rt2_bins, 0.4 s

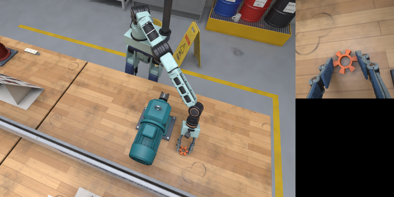R 534 616 26, 50 16 -85, 32 -95 1, 56. Base. Camera 859 556 1018, -44 -27 -86, -52 86 0

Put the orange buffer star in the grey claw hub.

0 127 128 136 128 128 130 172 128 128 128
